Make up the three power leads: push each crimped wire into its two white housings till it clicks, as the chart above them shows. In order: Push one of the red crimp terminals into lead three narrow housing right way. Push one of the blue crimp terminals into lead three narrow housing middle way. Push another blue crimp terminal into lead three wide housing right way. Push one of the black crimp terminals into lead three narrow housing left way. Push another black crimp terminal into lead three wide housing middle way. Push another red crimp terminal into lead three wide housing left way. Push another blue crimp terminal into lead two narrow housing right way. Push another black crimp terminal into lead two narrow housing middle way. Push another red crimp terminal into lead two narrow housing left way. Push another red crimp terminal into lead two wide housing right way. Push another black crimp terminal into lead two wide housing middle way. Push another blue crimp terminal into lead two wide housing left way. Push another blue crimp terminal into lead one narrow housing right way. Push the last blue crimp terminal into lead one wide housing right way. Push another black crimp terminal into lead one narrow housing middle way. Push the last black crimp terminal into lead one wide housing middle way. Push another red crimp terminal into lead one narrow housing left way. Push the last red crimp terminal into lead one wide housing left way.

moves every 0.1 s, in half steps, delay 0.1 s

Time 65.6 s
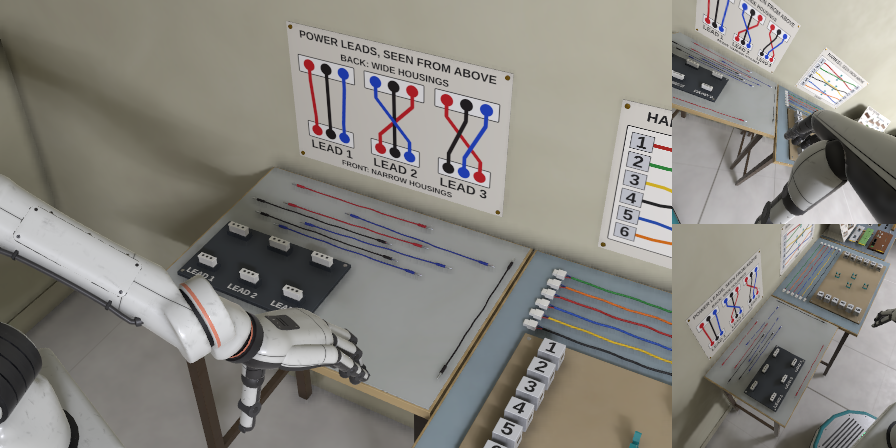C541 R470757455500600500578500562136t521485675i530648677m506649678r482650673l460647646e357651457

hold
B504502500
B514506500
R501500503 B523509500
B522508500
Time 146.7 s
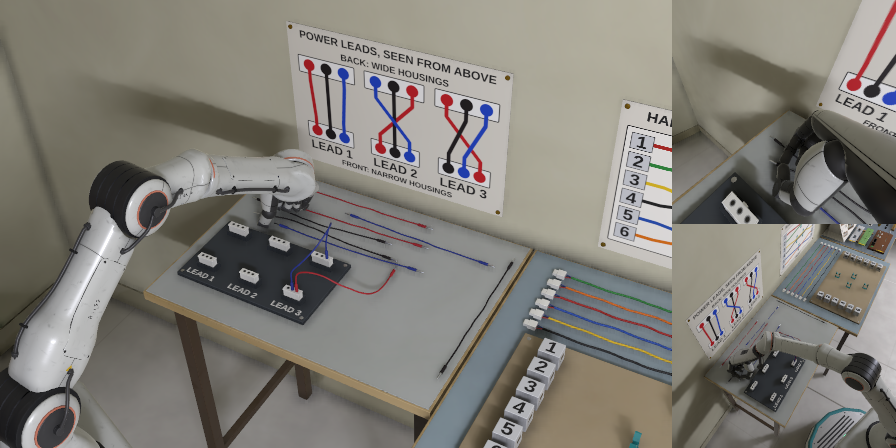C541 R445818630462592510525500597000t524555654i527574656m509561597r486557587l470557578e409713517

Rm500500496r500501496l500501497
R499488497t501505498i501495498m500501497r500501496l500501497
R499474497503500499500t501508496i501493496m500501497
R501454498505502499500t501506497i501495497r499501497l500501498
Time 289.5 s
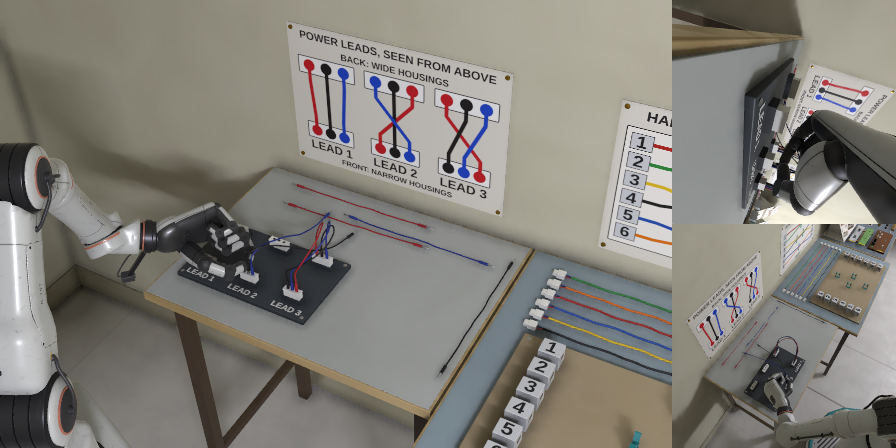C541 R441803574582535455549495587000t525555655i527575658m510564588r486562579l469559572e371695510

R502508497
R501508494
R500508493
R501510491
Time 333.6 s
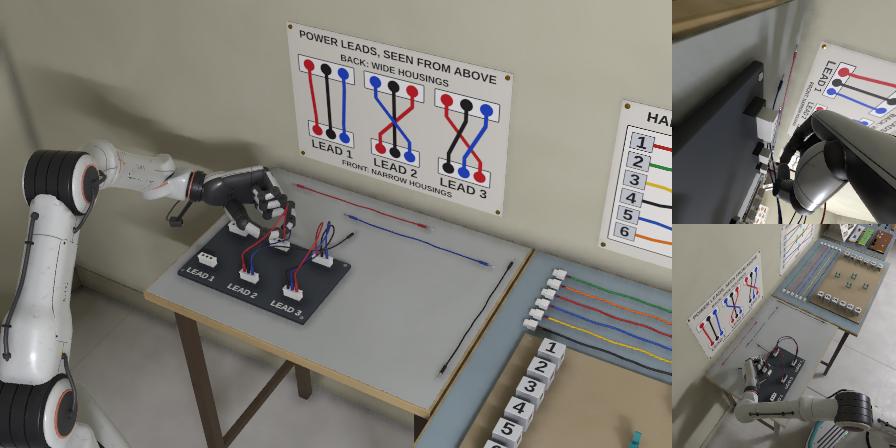C541 R459801595566534433571500571000t525556655i527575656m509564589r485561579l469560572e380713530

R505500496
hold
hold
R496500500
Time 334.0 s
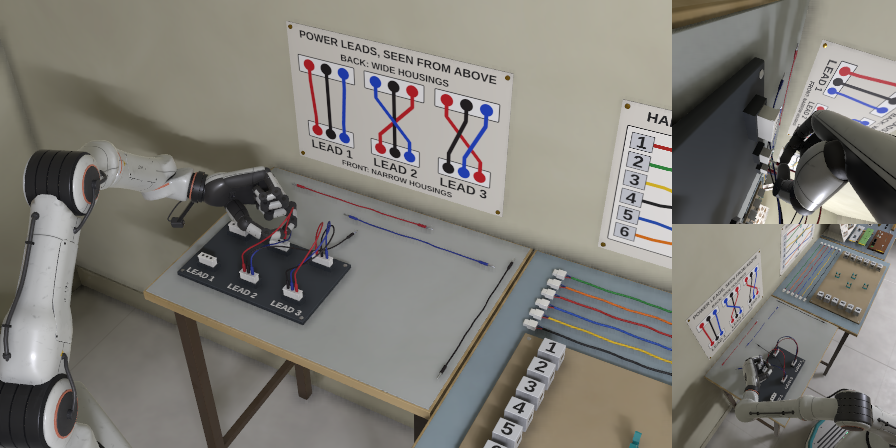C541 R460801595566534433571500571000t525556655i527575656m509564589r485561579l469560572e380713530

R493500500
R493498500
R495498501
hold
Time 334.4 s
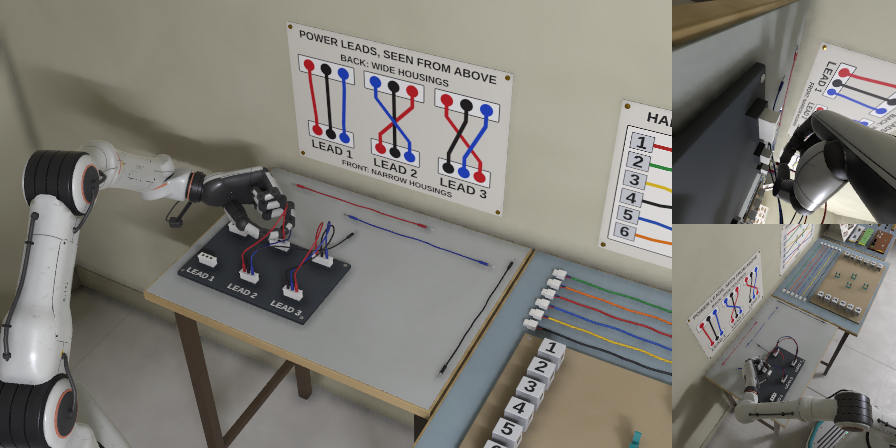C541 R458801595566534433571500571000t525556655i527575656m509564589r485561579l469560572e380714530

hold
hold
R499500497
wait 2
Rt501505498i500494496
Rt502506498i501493496
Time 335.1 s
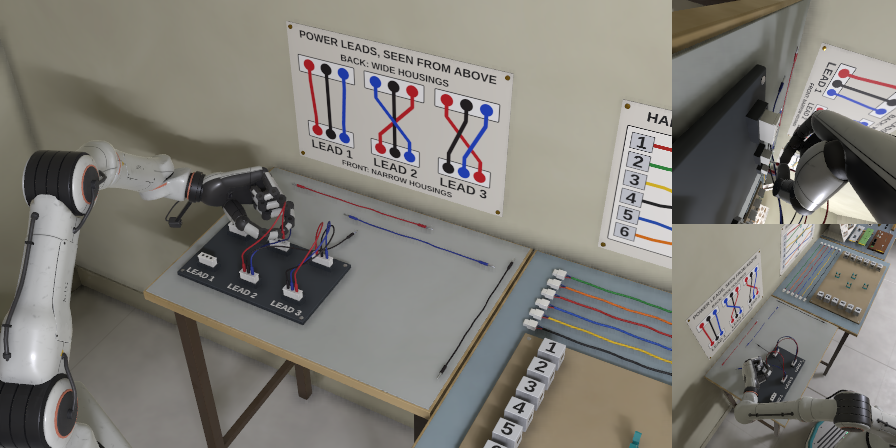C541 R458801596566534433571500571000t525556655i527575656m509564589r485561579l469560572e379714530

Rt502507497
Rt502509496i502490494
R499500497t502510496
Ri502489494
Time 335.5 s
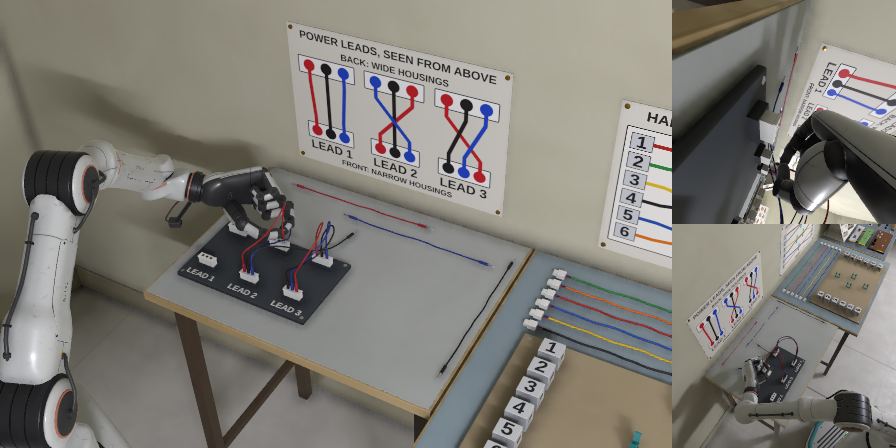C541 R458802596566534433571500571000t525556655i526575656m509564589r485561579l469560572e379714530

R498500499t502511495i502488493
Rt503514493i503486491
R498500499t503516491i503484489
R498500499t503518490i504482488
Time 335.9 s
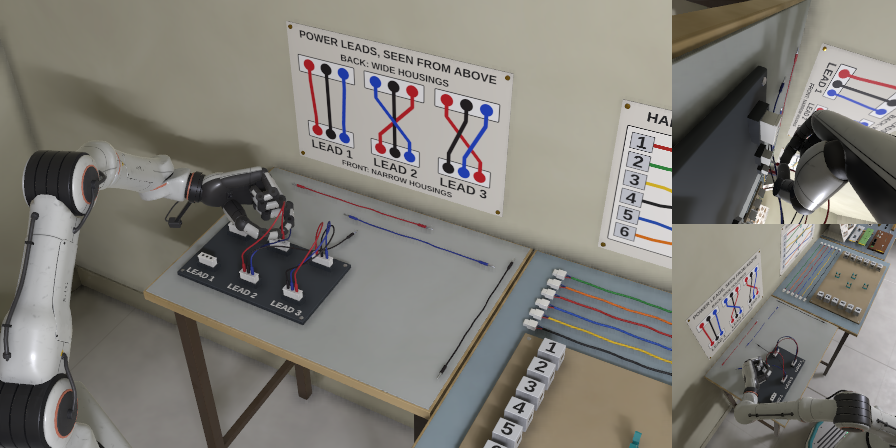C541 R458802596566534433571500571000t525556655i527575657m509564589r485561579l469560572e379714531

Rt503520489i503480486
R497500498t504522487i503478484
hold
hold
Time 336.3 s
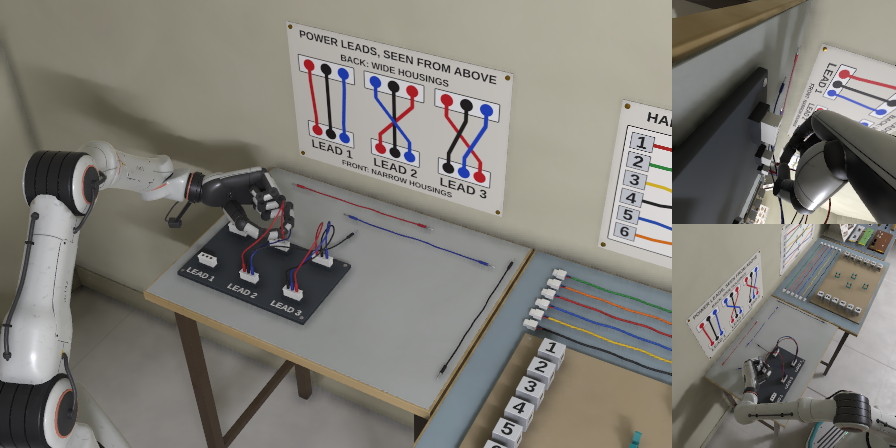C541 R458802596566534433571500571000t524556655i527576657m509564589r485561579l469560572e379714531

R498500499503500499500
R500502500
R498504499501500498500
R497504498502500497500
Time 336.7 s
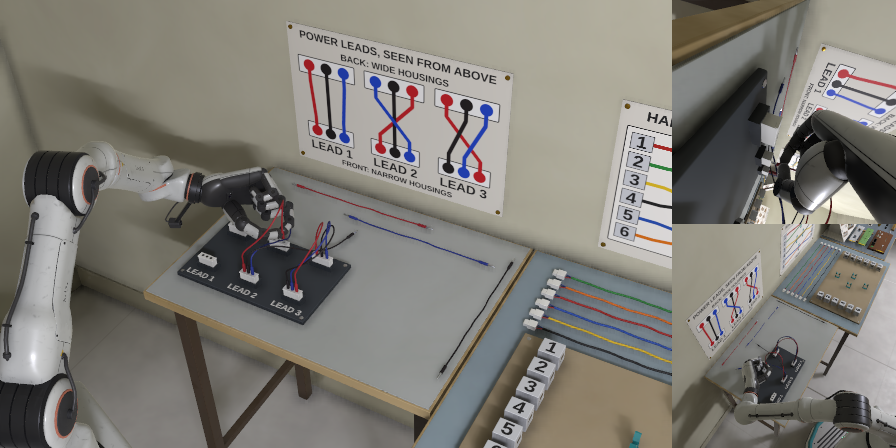C541 R458802596567535434571499571000t524556655i527575657m509564589r485561579l469560572e379714531

R496504495
R496504495504500498500
hold
R497504498501500498500
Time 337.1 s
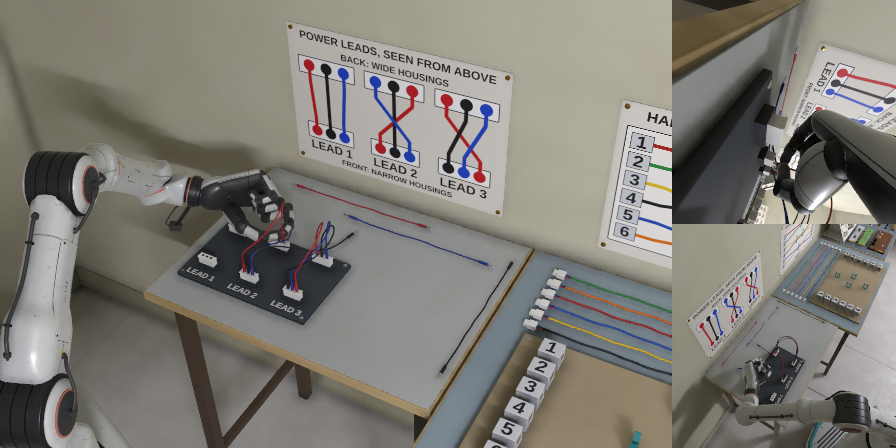C541 R458803596567534435571496571000t524557655i527576657m509564589r485561579l469560572e379715531

R498506499
R499506497
R498506496
R496508495
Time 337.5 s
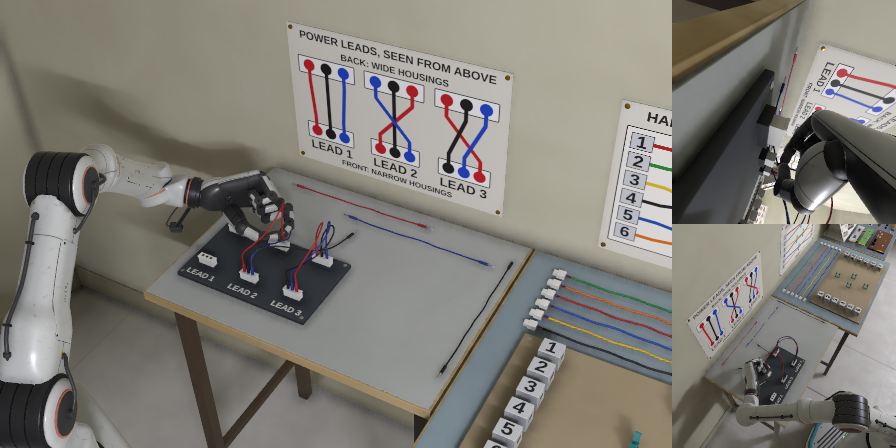C541 R458803596568534435571495571000t524556655i527576657m509564589r485561579l469560572e379715532

R497508493
R497508493500500500500
R496510495
R498510496
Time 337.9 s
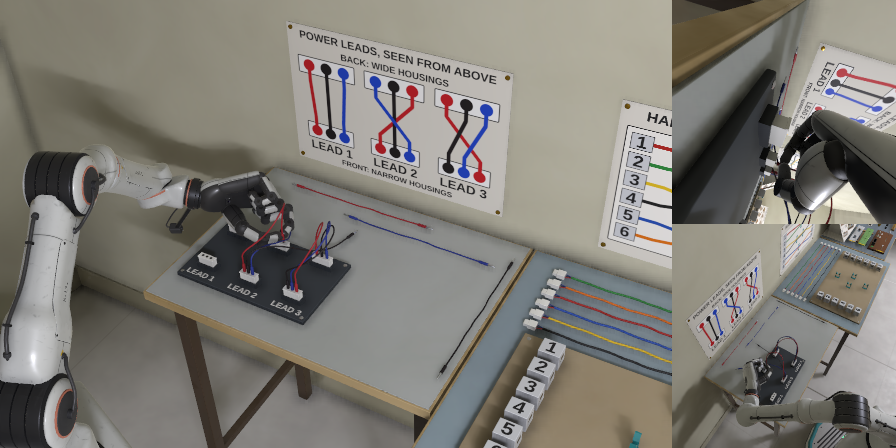C541 R458804595568534435570494571000t523557655i527576657m509564589r485561579l469560572e379715532

R499510497
R499510497
hold
R496504495t505523486i504477485
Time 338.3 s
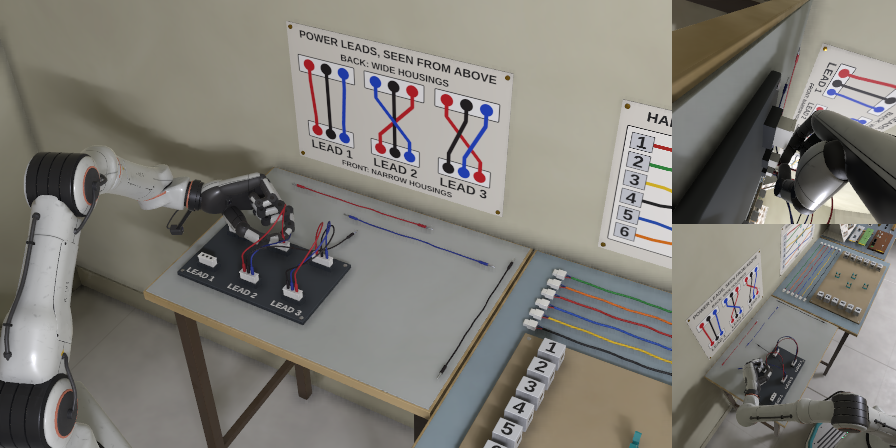C541 R458805595568534435571495571000t523557655i527576657m509564589r485561579l469560572e379716532

R494506494
hold
R496508495
R498508496
hold
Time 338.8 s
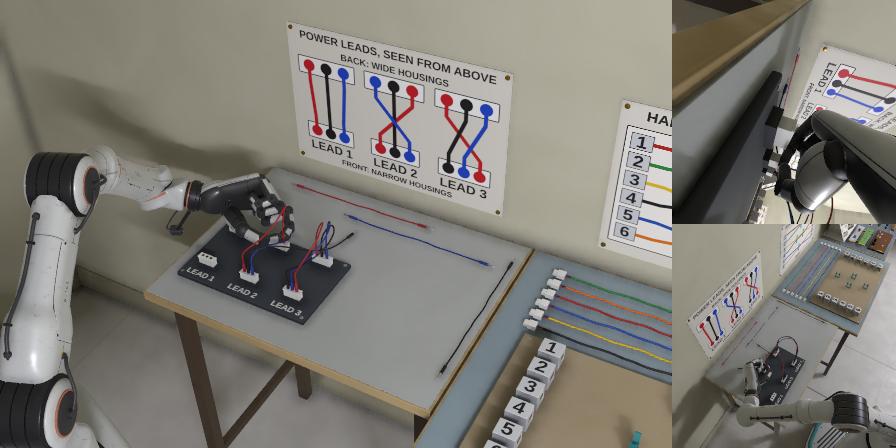C541 R458805595568534435571494571000t522557655i527576657m509564589r485561579l469560572e379716532

hold
hold
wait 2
Rt505520488i504479486m500500502r500500501l501499501
R498506496t504509493i502491492m500498507r500500504l502497504
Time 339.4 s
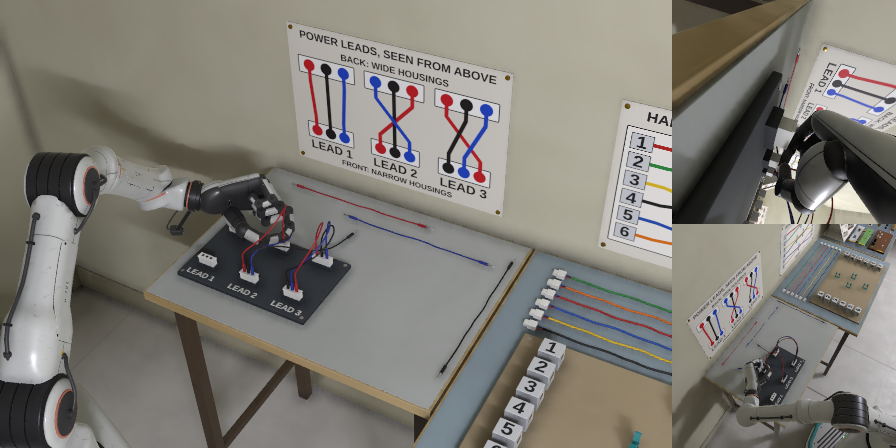C541 R458805595568534435571494571000t522557655i527576658m509564589r485561579l469560572e379716532

R498504496t502495499i499504498m499501510r500497511l501498507
R498502496t503490501i499509499m499499512r500497512l501498507
Rt502489501i498510500m500497507l500499504
R498494496m500498506r500499504l500500502
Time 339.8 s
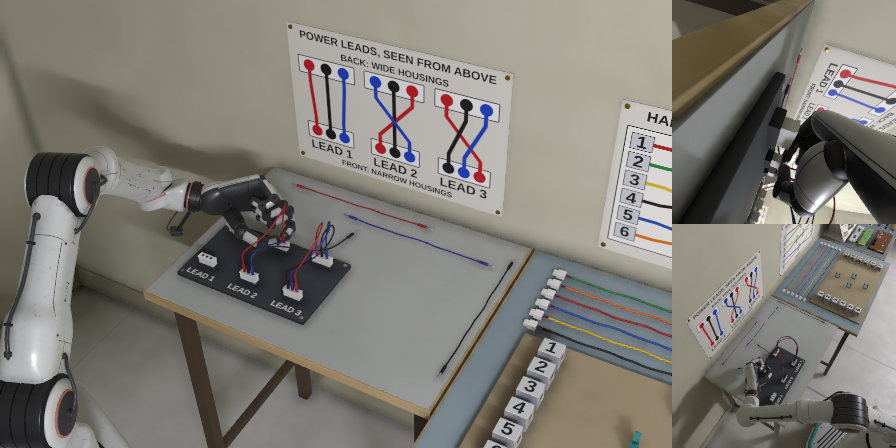C541 R457806595568534435571495571000t524551654i526582656m509563601r486558591l470557580e379716532

Rt500498500i499502501m500500503l500500502
R499494497t500501500r500500501l500500502
R497496501l500500502
R494492506l501500502
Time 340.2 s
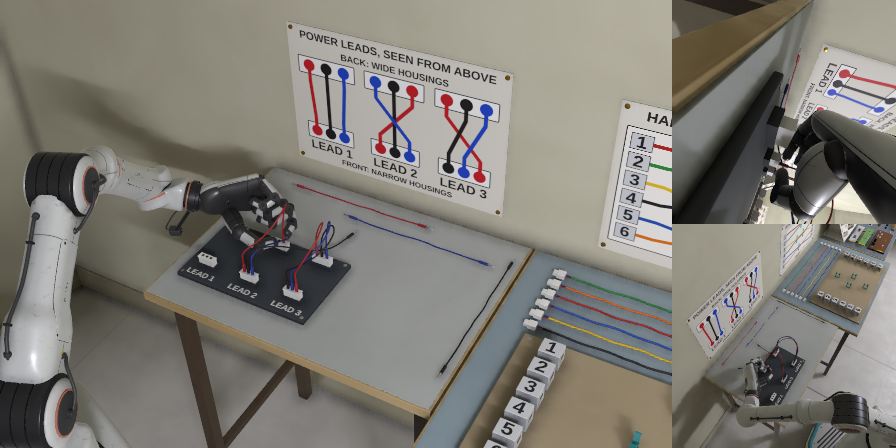C541 R457805595568534435571495571005t525547655i525587657m509561605r486557593l469556582e379715532

R487482511503498499500
R482468515509496501500l501499501
R483446518520500502500i500499499
R489430514531506507500l500499501
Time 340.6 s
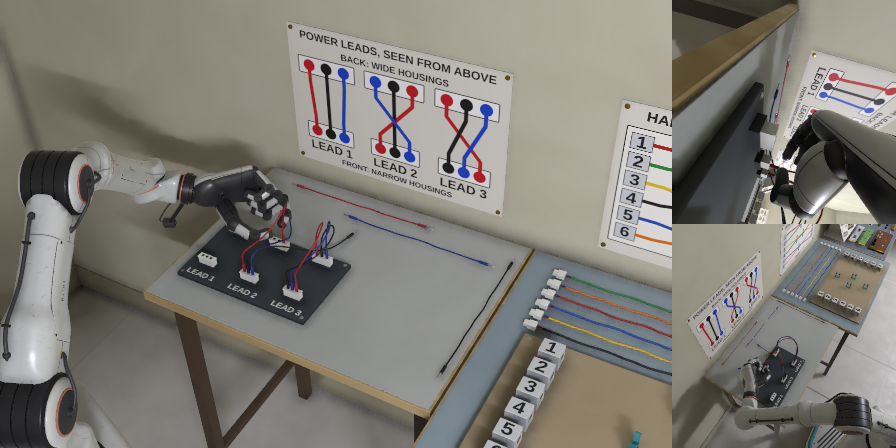C541 R454800599569537438569492571005t525548655i525587657m509561605r486557594l470556584e377714531

R498424508542512511500
R506426501549516515500i500499500
R511434497549520515500
R510440495548522517500
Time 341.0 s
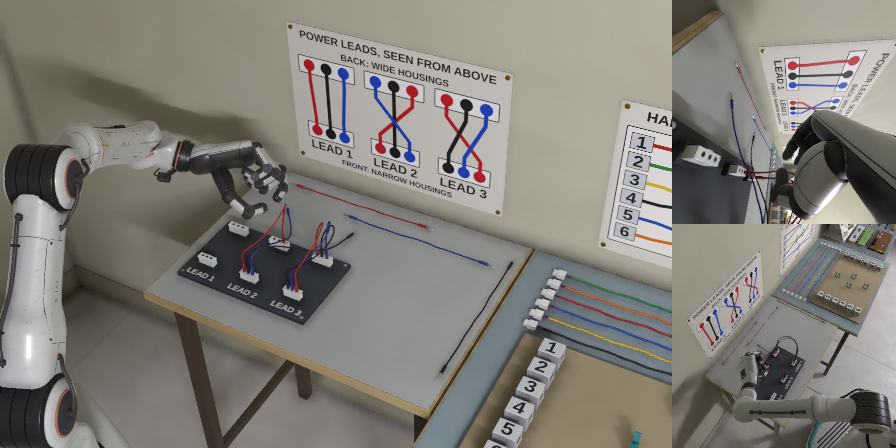C541 R454786601558562448578477559005t525548655i525586657m509561605r486557594l469555585e377704522

R513444494548522517500
R520446491549522515500
R527454490546524516500
R531458491545526515500
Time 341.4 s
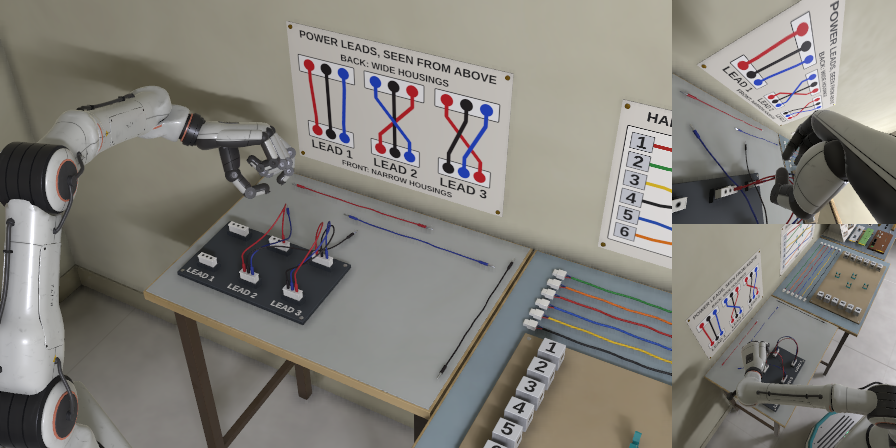C541 R456776601541585467589470534005t525548655i525586657m509561605r486557594l469555585e379697512

R538464490545528515500
R544472489542530516500
R552482487542532516500
R555494486542534516500
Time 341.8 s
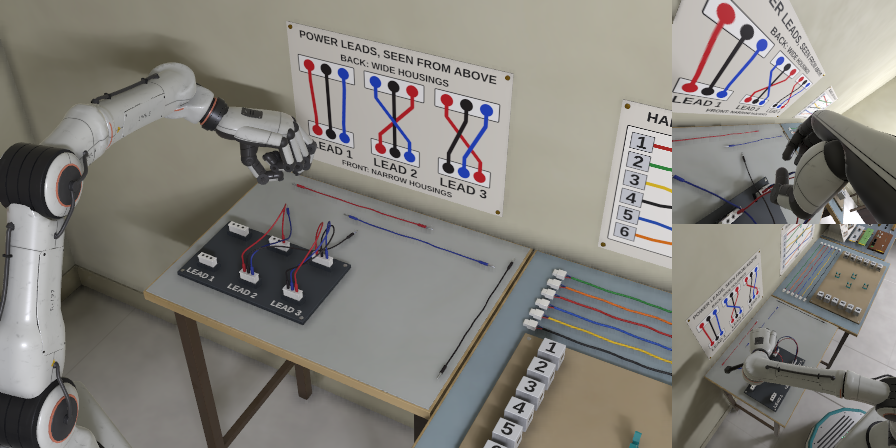C541 R465770601525596490597475504005t525548655i525586657m509561605r486557594l469555585e382694506

R559504487540536515500
R561516488537536515500
R561536488532534517500
R559554487526532515500
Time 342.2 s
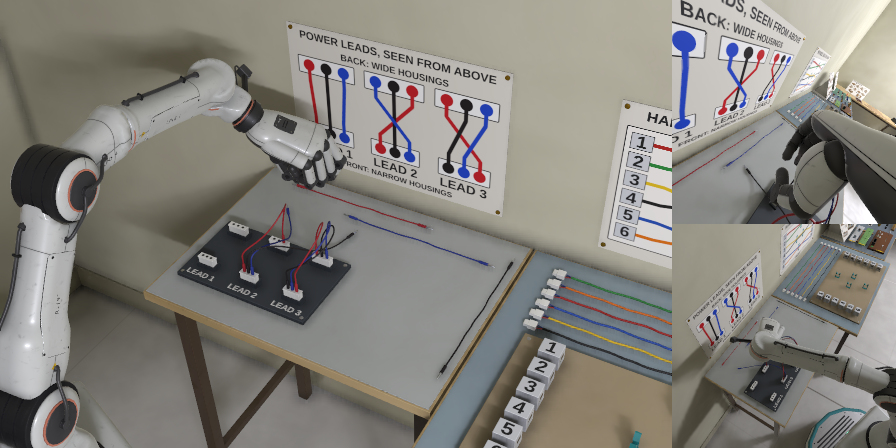C541 R477773600513598514595492471005t525548655i525586657m509561605r486557594l469555585e388695505

R544560489511522509500
R527554493500510504500
R511530497
R503508495498500499500
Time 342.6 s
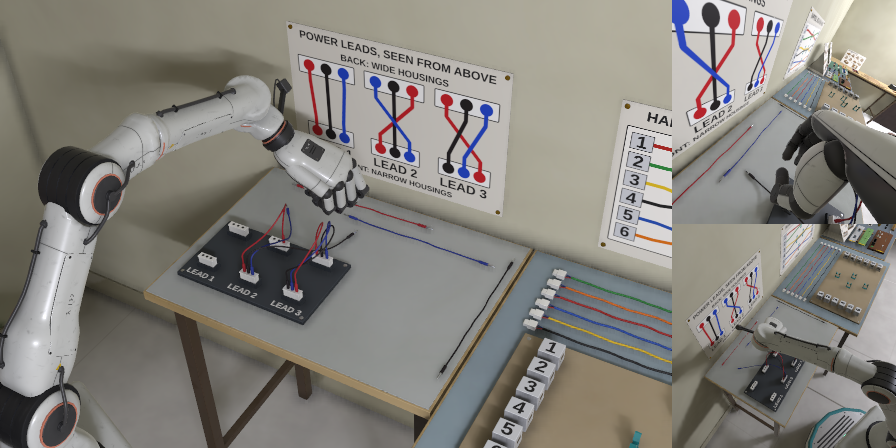C541 R485786599508598519591501458005t525548655i525586657m509561605r486557594l469555585e396700509

hold
hold
hold
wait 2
R504530509507502497500
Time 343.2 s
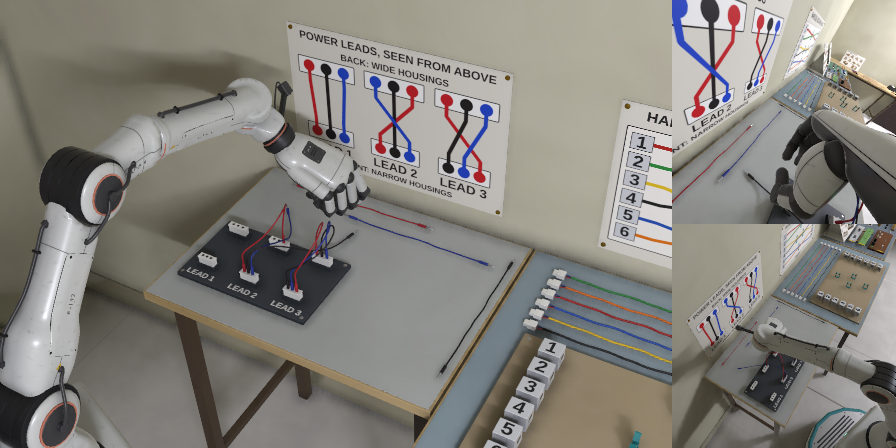C541 R486786598508598518591500458005t525548655i525586657m509561605r486557594l469555585e396700509

R509564520516504493500
R513588524521504489500
R515588525524504487500
R510584522518504490500
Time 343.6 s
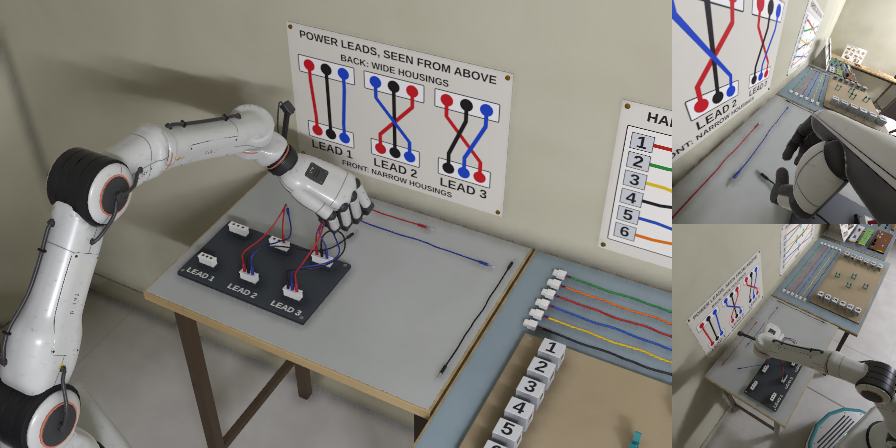C541 R488800604514595529590500456005t525548655i525586657m509561605r486557594l469555585e397702512

R507574516510502495500l501501500
R504560509
R501544503
R498524499
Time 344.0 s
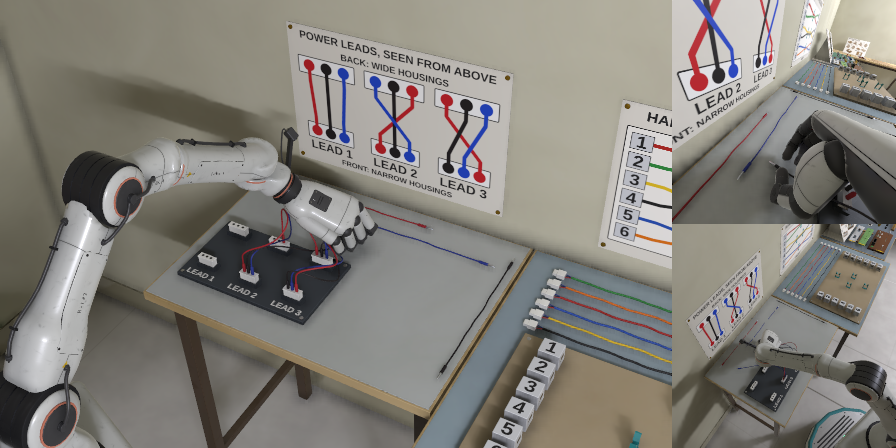C541 R490815607518592535589500455005t525548655i525586657m509561605r486557594l470556585e400708517

R499510497
R499504497
Rl501499500
hold
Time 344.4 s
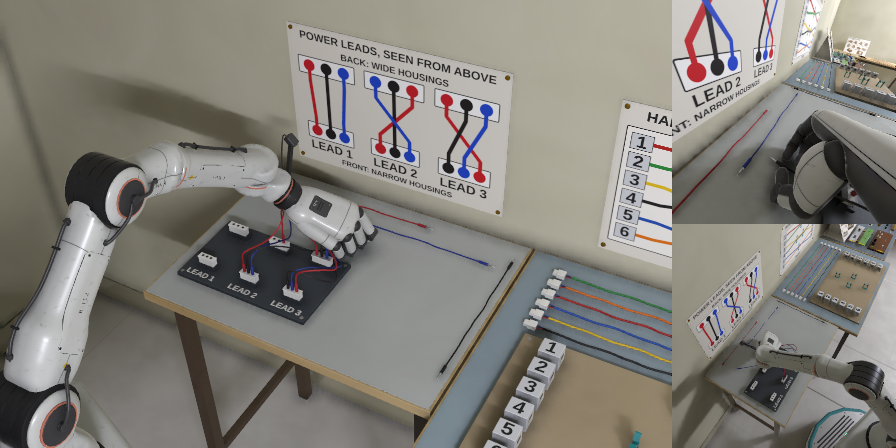C541 R490818607518592535589500455005t525548655i525586657m509561605r486557594l470556585e401709518

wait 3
R500500500l500500501
R502500501
hold
R501498498
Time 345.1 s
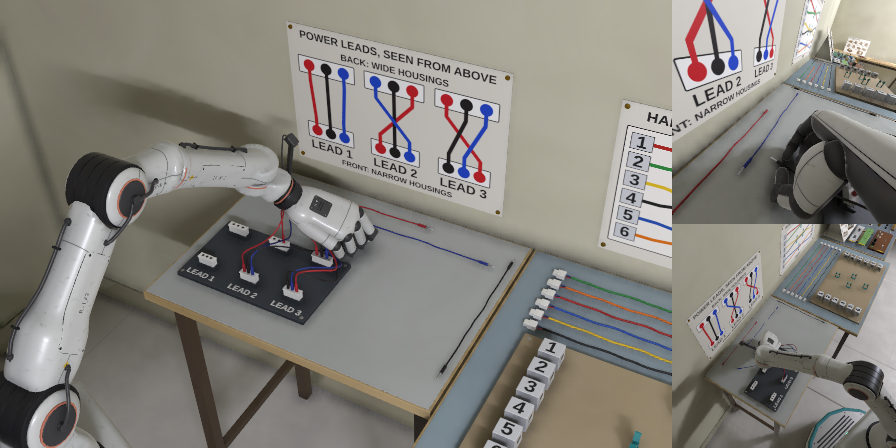C541 R490818608518592535589500455004t525548655i525586657m509561605r486557594l470555585e401710519

hold
Rl500500499
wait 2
Rt500505500i501495500
hold
Ri501495500
Rt500503500i500495500
Rt500503500i500495500
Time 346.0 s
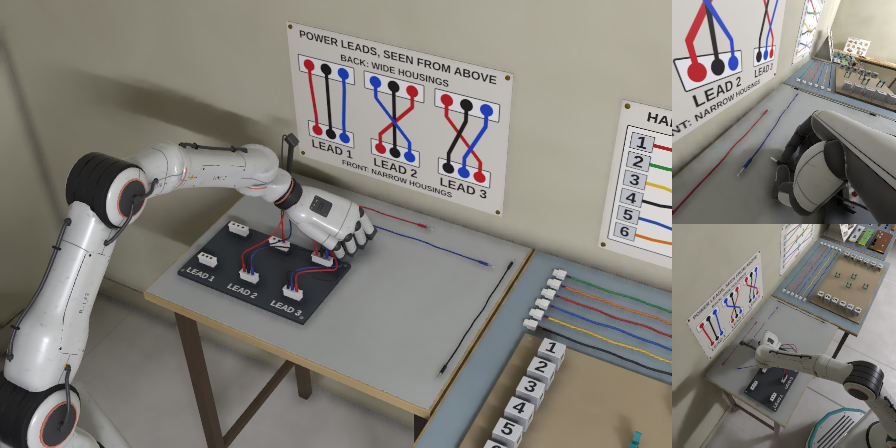C541 R490818608518592535589500455000t525553655i526582657m509562605r486557594l470555585e401710519

Ri500494500
Rt500504500i501494500
Rt500504500i501494499
Rt500501499i500498498
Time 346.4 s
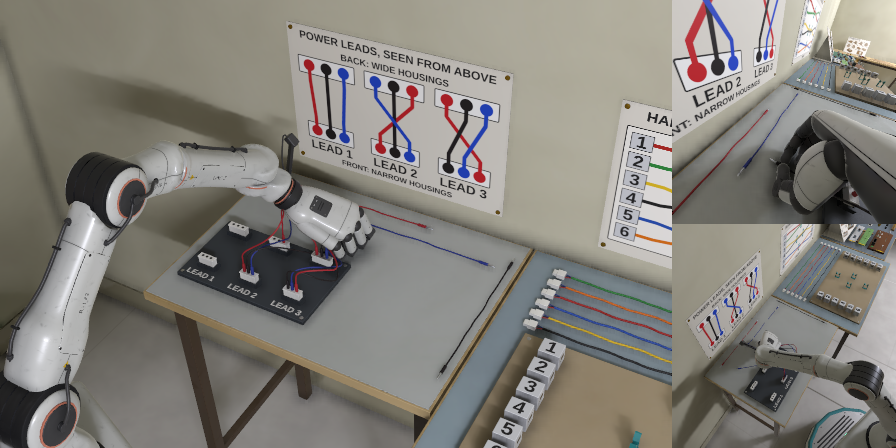C541 R490818608518592535589500455000t525555655i526576658m509562605r486557594l470555585e401710519

Rt501505497i501494496m500500498r500500498l500501498
Rt501508496i502491495m500500495r500500496l501501496
Rt501509496i502490495r500500496
R500500500m500500495r500500496l501501496
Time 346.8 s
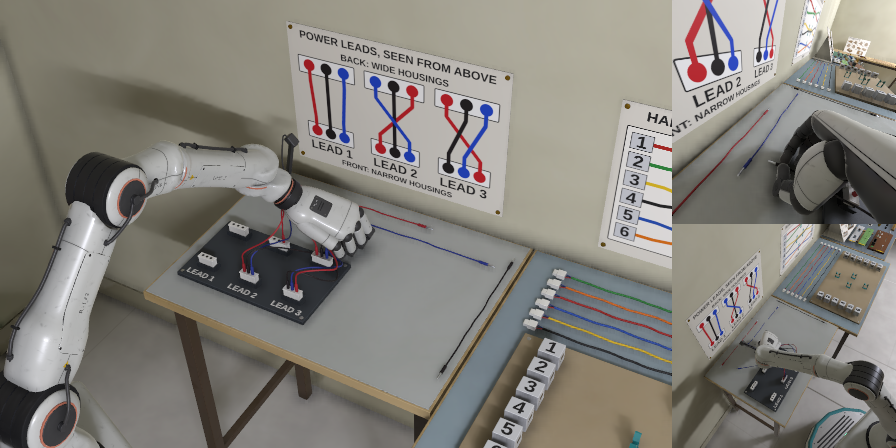C541 R490818608518592535589500455000t524555655i527575657m509562603r486557592l470556583e401709519

Rm500500496r500500496l501501496
Rm500500496r500501496
Rm500500496r500501496l500501497
R499500497m500500496r500501496l500501497
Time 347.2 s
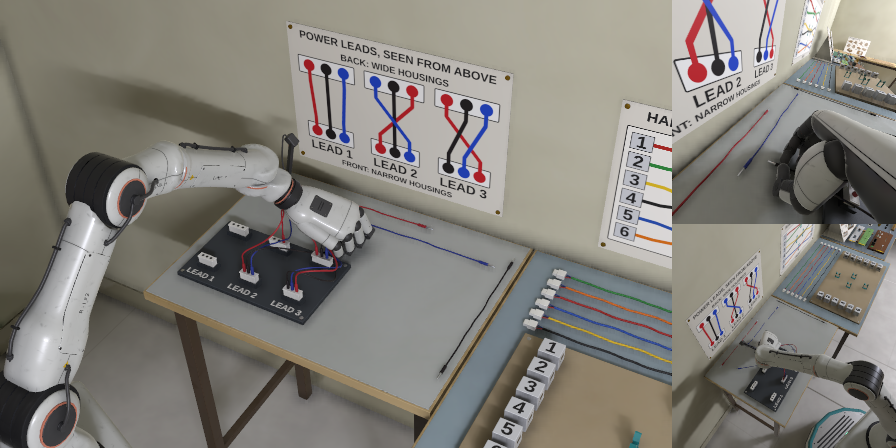C541 R490818608518592535589500455000t524555655i527575658m509562597r486557586l470557578e401710519

R499490497t501511495i502489494m500500496r500501496l500501497
R498478496m500500496r500501496l500501497
R496462495t501510495i501490494m500501497l500501497
R492446493t501507496i501493495m500501497r499502498
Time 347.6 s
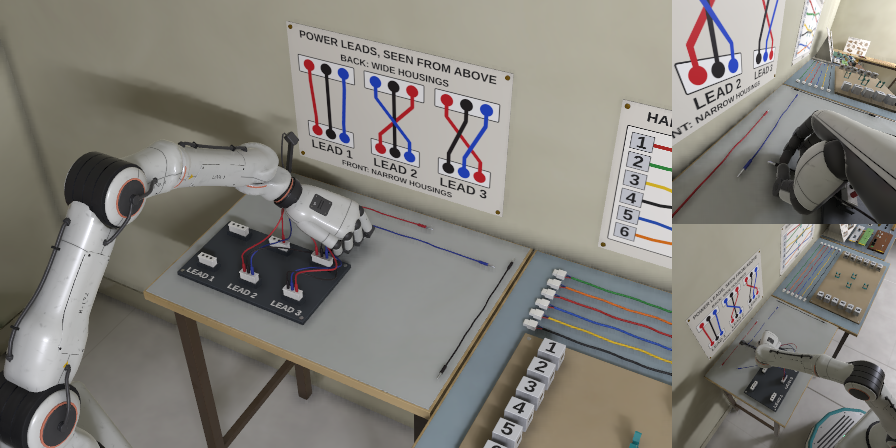C541 R490816608518592535589500455000t524555655i527575658m509562592r486558582l469558574e401709518

R486430492496498500500t501505497i501494496m500502498l500501499
R481414489487494499500t501506497r499502499
R478406487476488497500t501507497i501493496
R473404486464480495500t501508496i502492495
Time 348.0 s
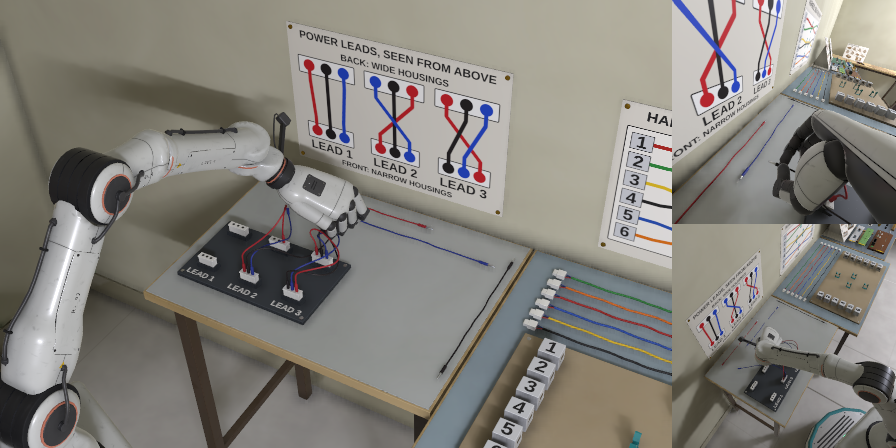C541 R487801606518593532590497457000t524555655i526575658m509564589r486560580l469560572e397703513

R470408487457476493500t501509496i502491495
R470416487455474494500t501510495i502490494
R469422489452474495500t501511495i501489494
R464428490453474493500i502489494
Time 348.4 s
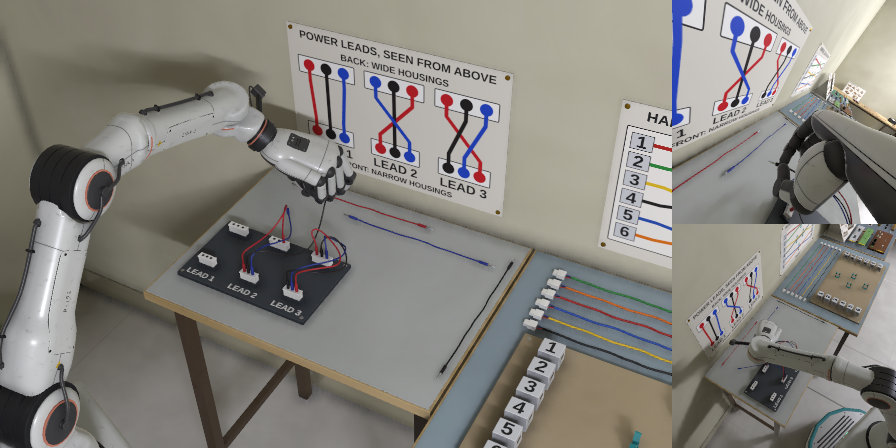C541 R481782602519598506596483476000t524556655i527575658m509564588r485561579l469560572e392699511

R460438492453474493500
R456442495453474493500t502511494
R452450499453474493500
R444454499453474493500
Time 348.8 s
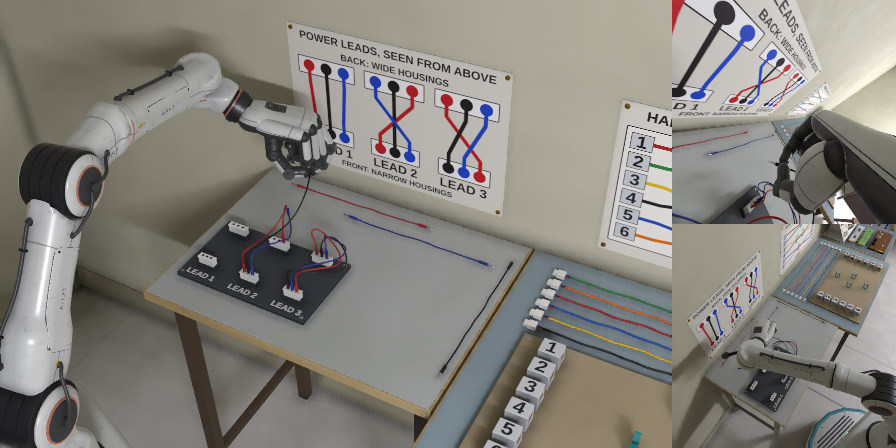C541 R473767599526594477596474504000t525556655i528575658m509564589r485561579l469560572e387699512

R438462502453474493500
R434470505452474495500
R433494507450474494500
R439524508453474493500
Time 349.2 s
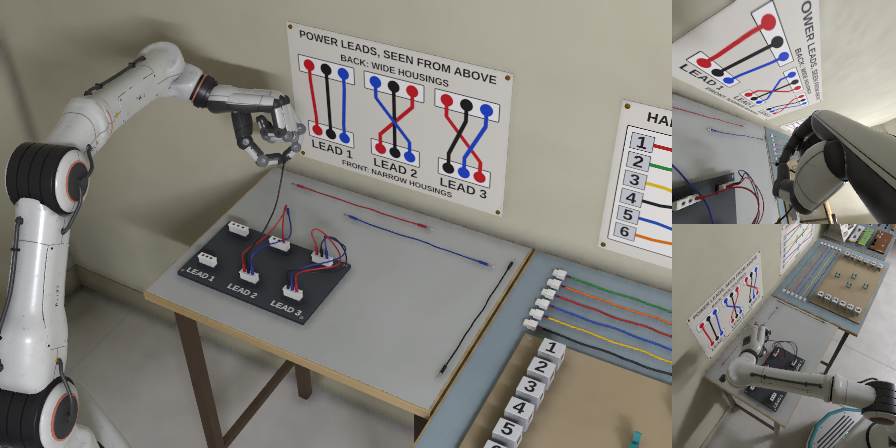C541 R461758599538579453591475532000t525556655i528575658m509564589r485561579l469560572e381699514

R454554510453474493500
R479576508453474493500t501509495i501490494
R498594503455476494500t501510495
R506608501456476495500t501511494i501489493
